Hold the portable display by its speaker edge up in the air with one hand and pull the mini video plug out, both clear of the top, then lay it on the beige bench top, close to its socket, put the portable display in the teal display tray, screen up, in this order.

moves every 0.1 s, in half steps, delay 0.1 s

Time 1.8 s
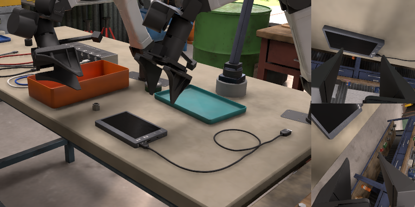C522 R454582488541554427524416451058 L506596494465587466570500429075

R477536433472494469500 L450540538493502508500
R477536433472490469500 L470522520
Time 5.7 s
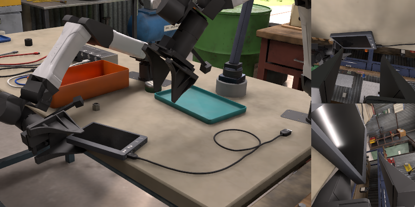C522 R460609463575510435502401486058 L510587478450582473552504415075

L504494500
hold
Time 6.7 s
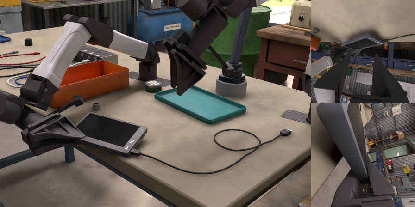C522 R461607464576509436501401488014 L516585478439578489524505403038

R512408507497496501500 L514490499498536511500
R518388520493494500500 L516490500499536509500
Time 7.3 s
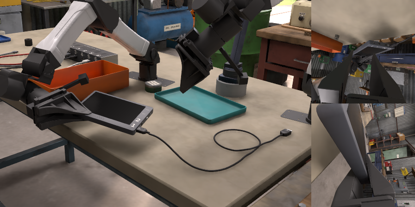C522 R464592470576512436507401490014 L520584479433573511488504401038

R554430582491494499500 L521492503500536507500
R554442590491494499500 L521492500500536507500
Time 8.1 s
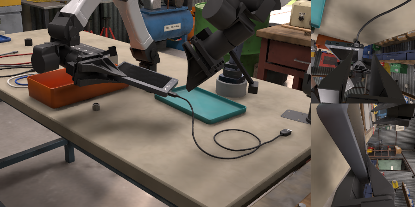C522 R483580499578516440520402499014 L524583479436570532457501410038

hold
L489508515503494502500
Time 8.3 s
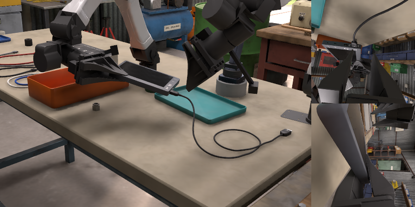C522 R483580500578516440520402500014 L524583479436570532457501410038

L483518529504488505500
L481528537503486502500
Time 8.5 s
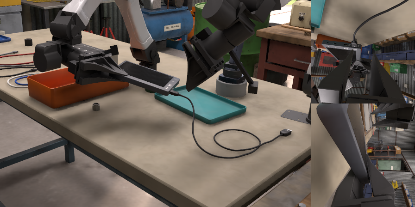C522 R483580500578516440520402500014 L524583480435569531458502409038

L481528537503488502500
L475528531502490501500
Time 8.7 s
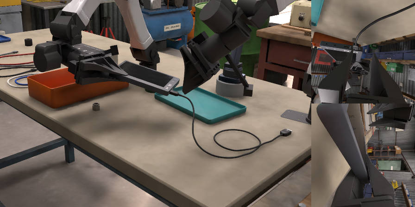C522 R483580500578516440520402500014 L522586483433568529463503407038

L473530522503494499500
L469524514501496498500
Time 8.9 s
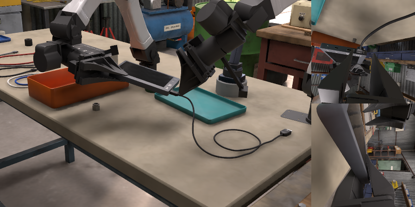C522 R483580500578516440520402500014 L519588487432567528466504406038

L467518509
L475508504500498500500
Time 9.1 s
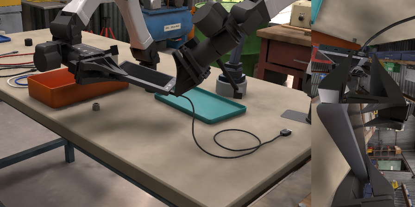C522 R483580500578516440520402499014 L517590488431567528467505406038

hold
hold
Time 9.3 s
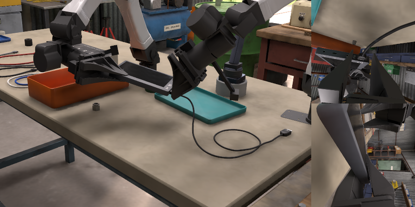C522 R483580500578516440520402499014 L515592489432568528467506406038

hold
L488494497498498503462
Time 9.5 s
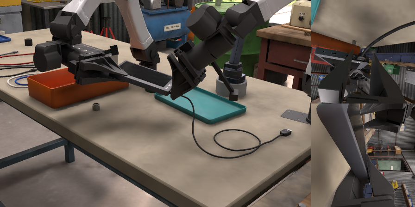C522 R483580500578516440520402499014 L515592489432568528467506406038

hold
hold
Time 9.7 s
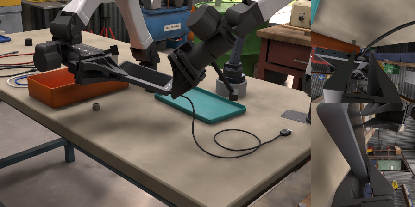C522 R483580500578516440520402500014 L515592489432568528467506406018

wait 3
R503468506 L490498497499498502500
R495466504497504489500 L509512493499496495500
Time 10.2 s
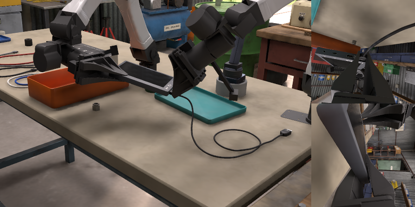C522 R483580500578516440520402500014 L515592489432568528467506406014

R485464503496506491500 L527526490499494486500
R477462500493508491500 L543540490501494478500
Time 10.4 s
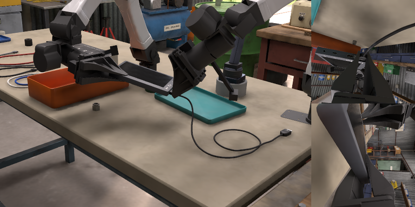C522 R483580500578516440520402500014 L515592488432568527468506406014

R469460501492510493500 L557552489503492471500
R464458502492512493500 L569560489503490467500
R460458502492512493500 L579566488503488463500
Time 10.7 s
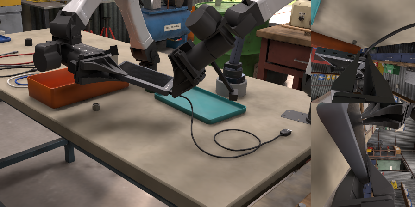C522 R482580500578516439521402500014 L515592488432569527468506406014

R457456503491514495500 L589572490505488456500
R456456500 L597576489507486453500
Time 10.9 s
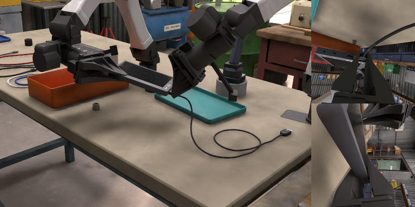C522 R482580500578517439521402500014 L515592488432568527468505406014

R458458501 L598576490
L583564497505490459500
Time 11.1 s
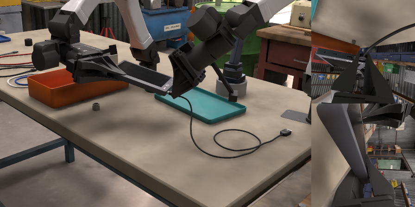C522 R480580500576517438522402499014 L517594487434570526470506405014

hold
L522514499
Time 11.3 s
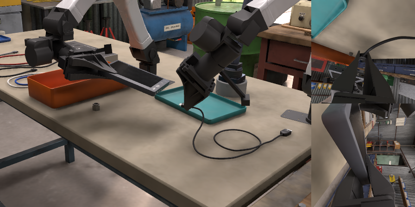C522 R475579500573517434524403501014 L525600487442577526473513404014

hold
hold
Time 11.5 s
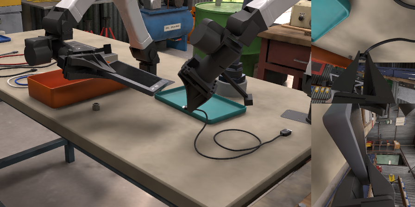C522 R475579500573517434524403501014 L526601487444579526474513404014

R540468530500506493500 L495522488491512492500
R576470561505512499500 L484536479483526493500
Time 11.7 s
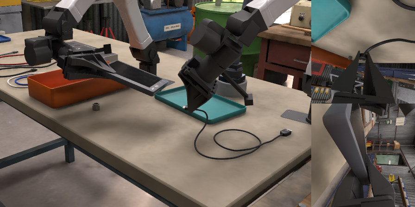C522 R475579500573517434524403501014 L526601487444579526474514404014

R596466582508516502500 L479544476482532492500
R590466576507516504500 L482542480483528493500
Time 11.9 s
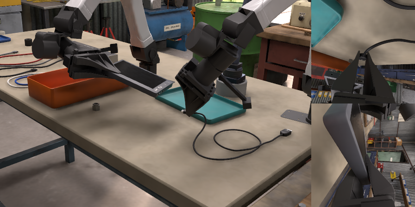C522 R481579505569521431526404497014 L525604486448581527466510406014

R585474568508518507500 L480538483488520497500
R589482561509520508500 L483536490490514501500
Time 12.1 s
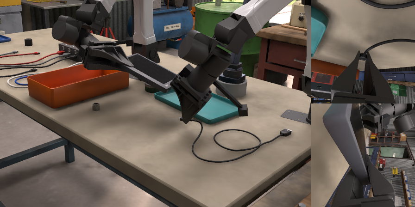C522 R489577512564526427530405493014 L523608484452584527458506410014

R596480549508522507500 L490536494
R599478533508522507500 L497534498496504500500
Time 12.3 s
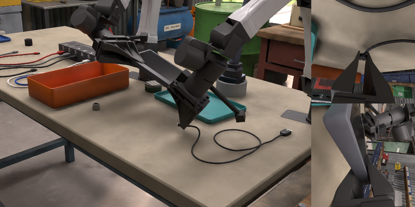C522 R496576518556532424534407487014 L522611483454584528453504412014

R602476523508524507500 L503528499499502497500
R604474519508524507500 L504524500
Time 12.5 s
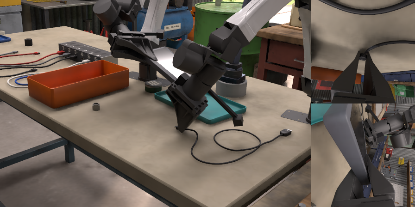C522 R506575521548537420537409480014 L521613482453584527453502412014

R605464515505526503500
R597454508502524501500
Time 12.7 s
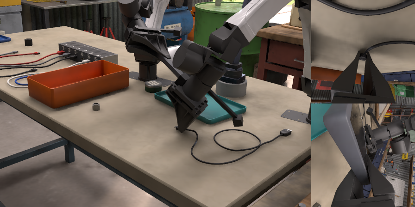C522 R516574523539542418538412473014 L521613482453584527453502412014

R563454502497516498500
R530450497
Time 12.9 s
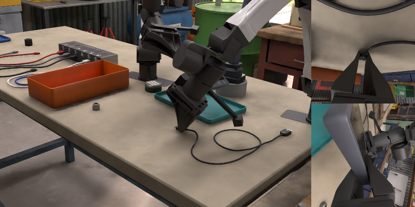C522 R525574525530547417538415465014 L521613482453584527453502412014

hold
hold
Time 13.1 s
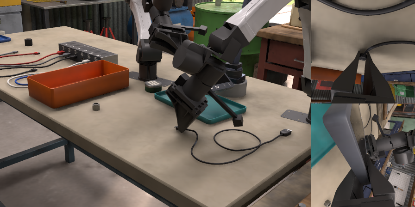C522 R527575526526550418539417461014 L521613482453584527453502412014

L504524500498502496518
hold
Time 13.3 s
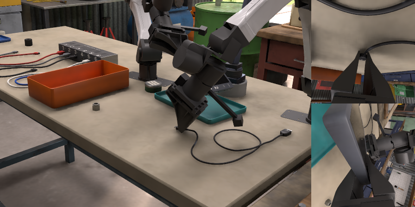C522 R528575526527551418540417461014 L521613482453584527453502412014

hold
L509524505501502494500
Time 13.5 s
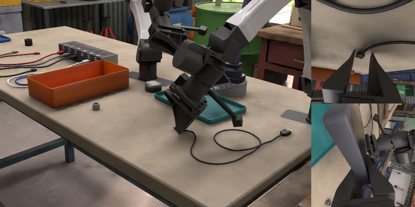C522 R528575526527551418540417462014 L520613482452584526453501412032

L508518502
L506486497499500497500
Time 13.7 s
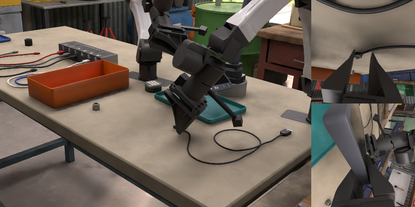C522 R528575526527551418540417462014 L520613482452584526453501412032

R511448485 L505450491501496498500
R517476482485500486500 L506422478500490500500
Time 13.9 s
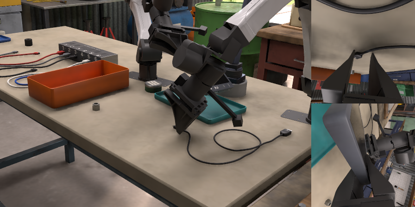C522 R528575526527551418540417462014 L521613482453584526453501412032

R524506479487498483500 L503406460497482505500
R522526478490498482500 L505402440496472507500
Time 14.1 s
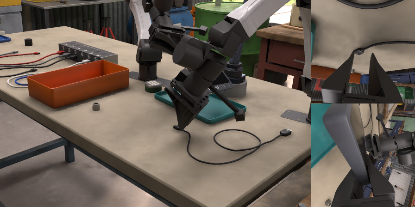C522 R528575526527550418539416462014 L522608481454585526455504411032

R520528482490498485500 L511408430497466505500
R516514484489498487500 L518416422499464502500
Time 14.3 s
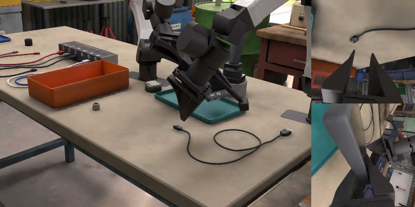C522 R529581525529550418537415461014 L522600476451584522462502407032

R514502485 L520426426499466502500
R514492485 L516448449499476502500
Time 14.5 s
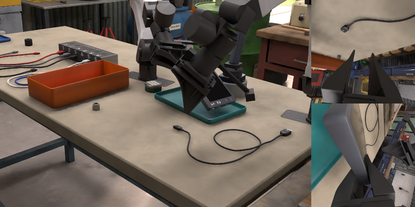C522 R530587525529551419536416460014 L524592469448584516473502404032

R514486485 L511470477
R514478485
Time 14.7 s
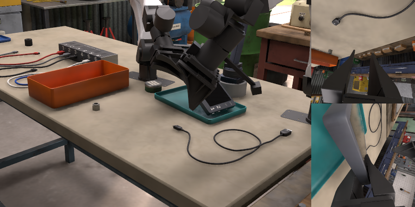C522 R530590525529551419536416460014 L525588463446584512481502402032

hold
hold
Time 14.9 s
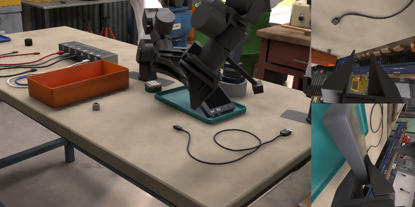C522 R530592525529550419536415461014 L526588463447584512482502402032

R511466485
R513466486487498490540
R513466486487498490540
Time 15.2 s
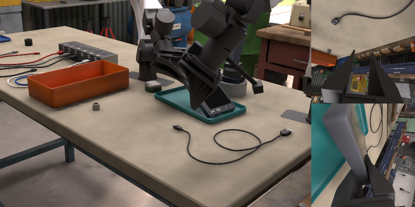C522 R530592525529550419536415461014 L525588463447584511482502402032

R511466485487498490540
R513468486487498490532
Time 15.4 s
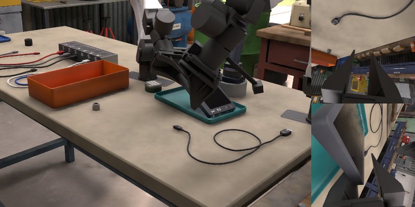C522 R530591525529550419536415461044 L525588463447584511482502402032

hold
hold
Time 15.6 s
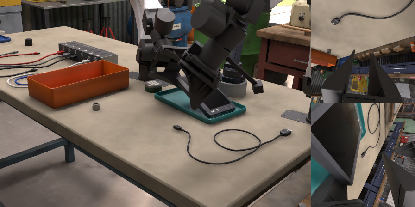C522 R531590524530548418535414463075 L525588463447584511482502402032

R507480492
hold
R505484491496500495500
R503498490504500505500
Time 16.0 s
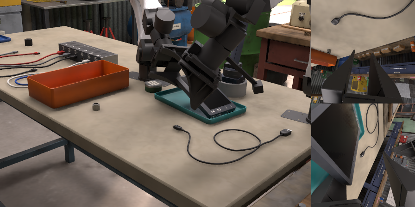C522 R531590524531547417534414463075 L525588463447584511482502402032

R502512492516500516500
R501520494524500523500
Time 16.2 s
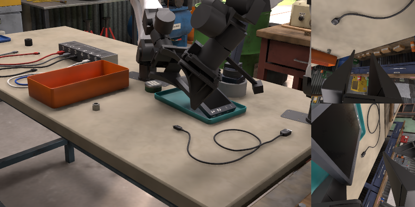C522 R530591524529550419536415461075 L525588463447584511482502402032

R500522496525500524500
R496524502523500520500
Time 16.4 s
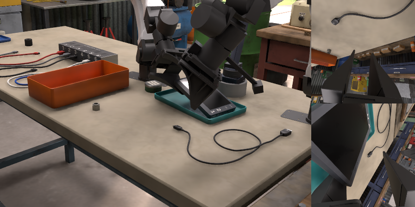C522 R530595525525561424543423452075 L525588463447584511482502402032

R490520513518498517500
R484514523510498511500
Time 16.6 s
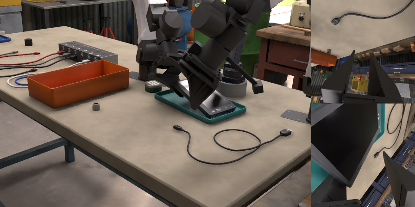C522 R530599525520569431548431445075 L525588463447584511482502402032

R481504528502498504500
R479502532500498500500
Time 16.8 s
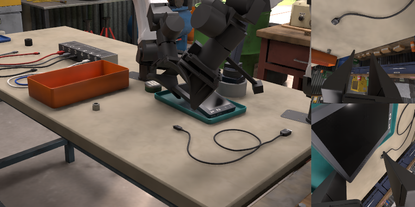C522 R528602528517574435551437442075 L525588463447584511482502402032

R475506534
R476504537502500501500
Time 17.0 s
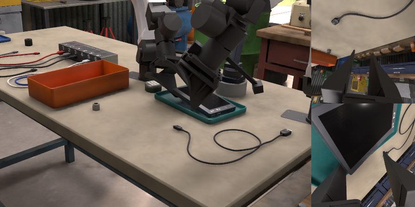C522 R526601531518574435551437442075 L525588463447584511482502402032

R482490536
R484468535498500499500
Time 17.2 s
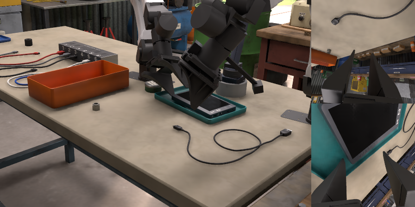C522 R524602534517574435551437442075 L525588463447584511482502402032

R485448538
R487422541498498499500
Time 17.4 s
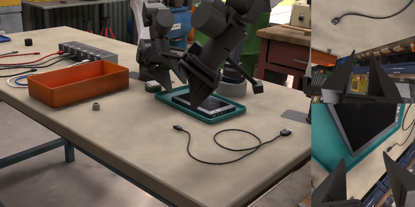C522 R522599538517574435551437442075 L525588463447584511482502402032

R490404545
R489394551
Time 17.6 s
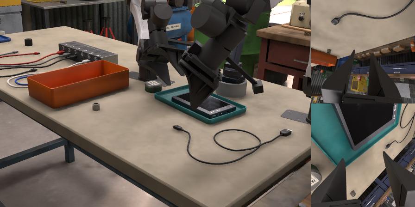C522 R521593541517574435551437442075 L525588463447584511482502402032

R489402551
R494434538
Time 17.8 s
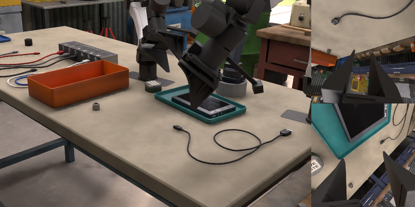C522 R519583546517573434551436443075 L525588463447584511482502402032

R497472521
hold
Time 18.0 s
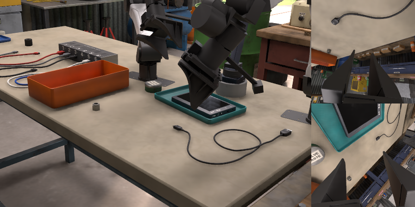C522 R519575549518573434551436443075 L525588463447584511482502402032

R501494505
hold
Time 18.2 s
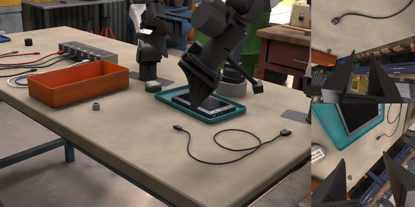C522 R518575550517573434551436442075 L525588463447584511482502402032

R500494504500500500500
hold
hold
R501492503
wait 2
